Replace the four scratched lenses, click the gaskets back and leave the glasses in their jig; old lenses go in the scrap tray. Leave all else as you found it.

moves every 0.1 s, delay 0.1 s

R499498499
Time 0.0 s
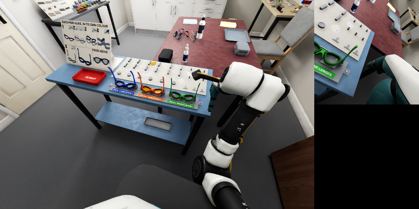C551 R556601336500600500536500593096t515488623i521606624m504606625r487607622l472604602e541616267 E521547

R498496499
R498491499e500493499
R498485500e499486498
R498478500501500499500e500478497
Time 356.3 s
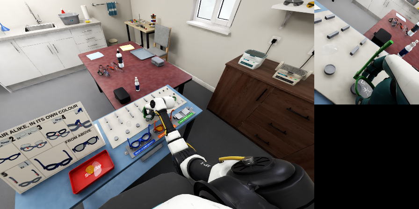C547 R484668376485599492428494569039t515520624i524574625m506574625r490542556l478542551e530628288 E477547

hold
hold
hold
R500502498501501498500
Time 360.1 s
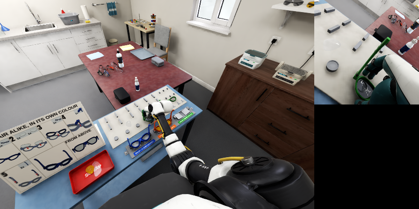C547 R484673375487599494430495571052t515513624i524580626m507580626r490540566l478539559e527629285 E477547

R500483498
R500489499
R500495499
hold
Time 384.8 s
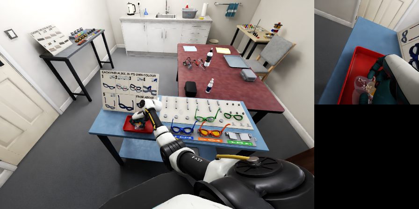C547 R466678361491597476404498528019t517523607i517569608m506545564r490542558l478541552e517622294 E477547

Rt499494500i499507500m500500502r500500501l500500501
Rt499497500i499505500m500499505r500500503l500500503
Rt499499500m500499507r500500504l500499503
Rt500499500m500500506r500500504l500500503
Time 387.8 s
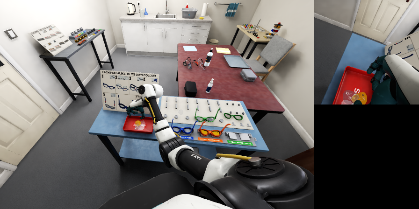C547 R467651363492597476404499528052t519505621i518593624m505552605r490540566l478539559e516620296 E477547

Rt498492499i504504499m501528503
Rt499497499m501512499
hold
Rt499508501i500495501m500494500
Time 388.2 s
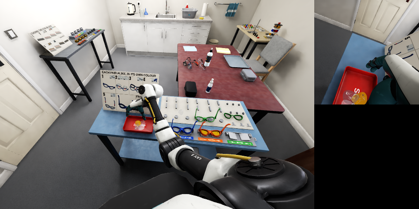C547 R467651363492597476404499528096t516489623i523604624m506602625r490540566l478539559e516620296 E477547

R499497499t500517501i500484501m500488500
R499496499i500485501m500488500
Rt500512500i500488500m500488500
Rt500507500i500490500m500488500
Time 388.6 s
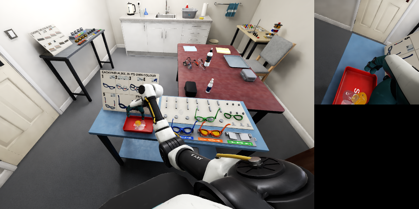C547 R467651363492597476404499528075t515503624i524591625m506594625r490540566l478539559e516620296 E477547

R500498499t500507500i500495500m500490500
Rt500505500i500495500m500495500
Rt500504500i500499500m500499500
Rt500501500i500498500m500499500 B501500498
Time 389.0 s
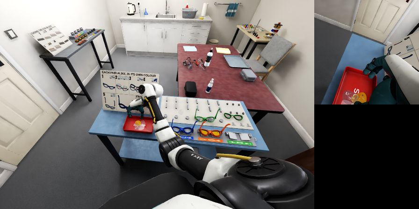C547 R467651363492597476404499528057t515511624i524583625m506582625r490540566l478539559e516620296 E477547

Rt500507500i500496500m500496500r500500499 B503502490
Rt499500500i500499500m500499500r500499500 B506504479
Rt500499500r500499500 B510507467
Rr500500501 B514509456
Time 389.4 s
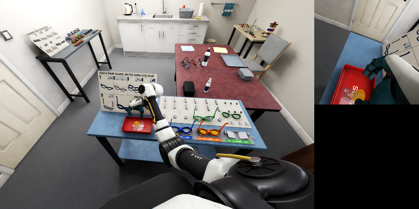C547 R466650363492597476404499528049t515516624i524580625m506580625r490540566l478539559e515620296 E477547

Rr500501500 B517511446
Rt500499500 B519512438
B521513431
B523514425
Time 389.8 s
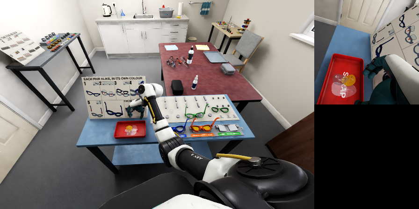C547 R466650363492597476404499528053t515513624i524581625m506581625r490540566l478539559e516620296 E477547

B524514422
B525515420
B525515421
B524515424
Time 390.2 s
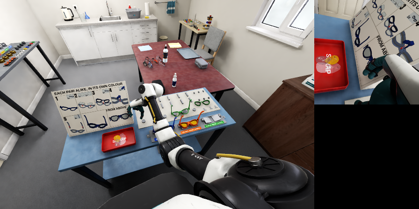C547 R467651363492597476404499528054t515512624i524581625m506581625r490541566l478539559e516620296 E477547

B523514427
B520512434
B518511442
B515510450
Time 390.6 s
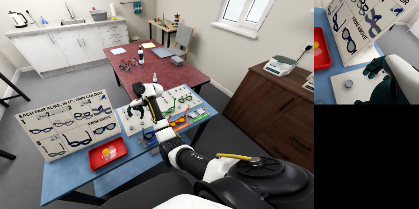C547 R467651363492597476404499528054t515512624i524581625m506581625r490541566l478539559e517620296 E477547

B512508460
B509505472
B505503484
hold
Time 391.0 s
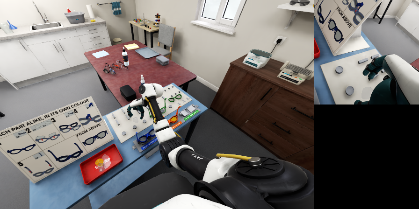C547 R467651363492597476404499528054t515512624i524581625m506581625r490541566l478539559e517620296 E477547

hold
hold
hold
hold
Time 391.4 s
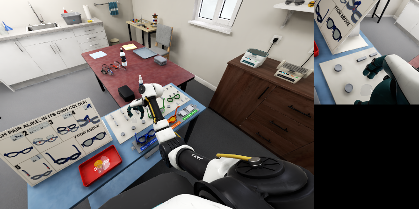C547 R467650363491597476404499528054t515512624i524581625m506581625r490541566l478539559e516620296 E477547

hold
hold
hold
hold
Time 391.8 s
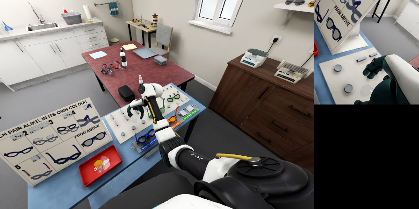C547 R467651363492597476404499528054t515512624i524581625m506581625r490541566l478539559e516620296 E477547

R507493504501502500500
R516488511502505500500
R526482518503508499500
R532478522504510499500
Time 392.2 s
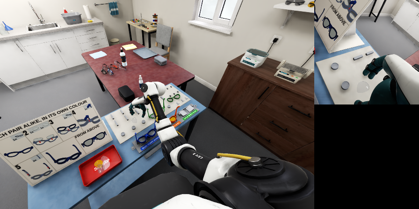C547 R471648366491597478405498532054t515512624i524581625m506581625r490541566l478539559e519620297 E477547

R535476525504511499500
R535477525504511499500
R531485522505511499500
R525495517505511500500
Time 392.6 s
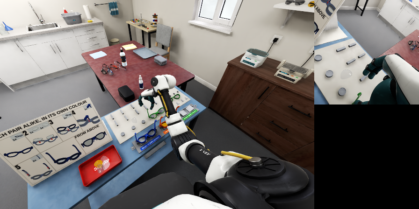C547 R483640376489598484410498544054t515512624i524581625m506581625r490541566l478539559e528619302 E477547

R517512510504511500500
R511525506504511499500
R505539501504511499500
R501545499505511499500
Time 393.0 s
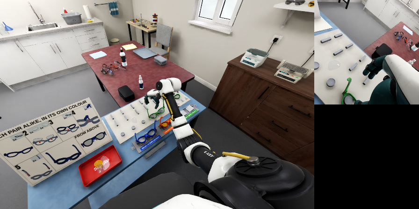C547 R491646382488599492419495559054t515512624i524581625m506581625r490541566l478539559e534621300 E477547

R499549497505511499500
R499545498505511499500
R499535498504508499500
R499524498503506499500
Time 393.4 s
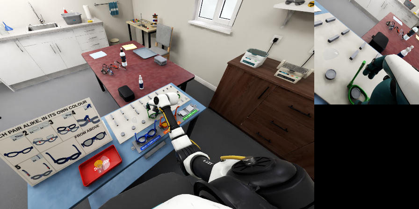C547 R491663382488599499428492569054t515512624i524581625m506581625r490541566l478539559e533627291 E477547

R499512498
hold
hold
hold
R501501500498500498500
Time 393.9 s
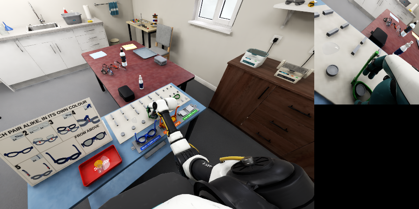C547 R491670382489599502431491572054t515512624i524581625m506581625r490541566l478539559e532628288 E477547

R502504502496499496500
R502507502497499495500
R501508501498499496500
R500506499
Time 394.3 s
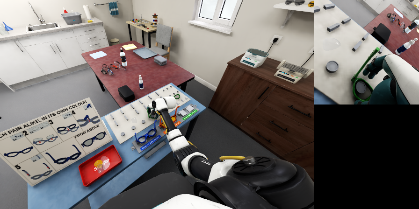C547 R492673382494600498431497572054t515512624i524581625m506581625r490541566l478539559e531627290 E477547

hold
hold
hold
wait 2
R500500499
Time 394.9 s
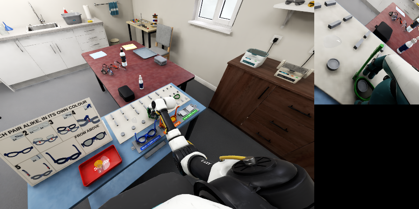C547 R492674383495600497430498572054t515512624i524581625m506581625r490541566l478539559e530626291 E477547

R500501499
R500502499
hold
R499498499
hold
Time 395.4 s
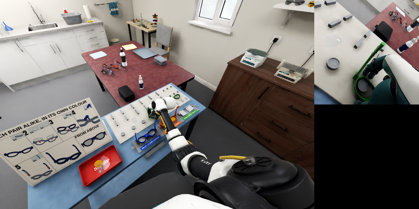C547 R492675383495600497430498572054t515512624i524581625m506581625r490541566l478539559e530626291 E477547

hold
hold
R500498498
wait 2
R499498499500501500500
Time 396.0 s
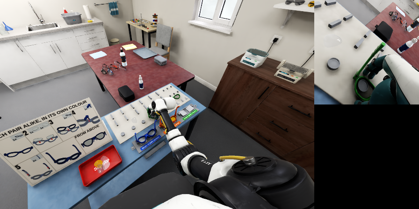C547 R492675383495600497430498572054t515512624i524581625m506581625r490541566l478539559e530626290 E477547

hold
R499498498
hold
hold
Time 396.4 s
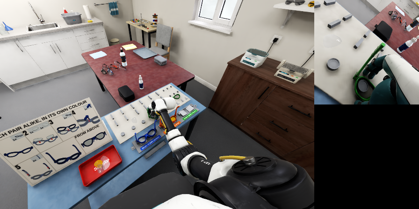C547 R492674382495600497431498572054t515512624i524581625m506581625r490541566l478539559e530626290 E477547

hold
Rt500505500i500495500m500495500
hold
Rt500505500i500495500m500495500
Rt500504500i500495500m500495500
